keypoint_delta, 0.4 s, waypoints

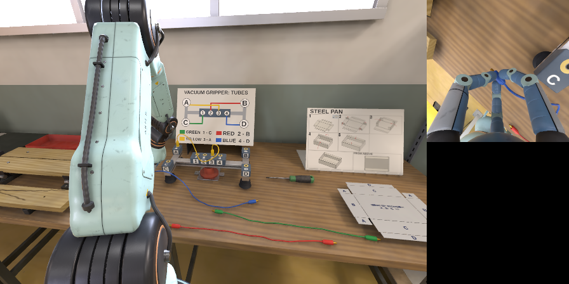R -284 474 645, -41 91 9, 91 42 -6, 9, tips 0 -11 144, 12 4 146, -13 4 145. Base. Camera 578, -1 47 88, 100 3 0

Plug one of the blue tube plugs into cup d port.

R599451501619535497606508501t500500500i492498496m508498497
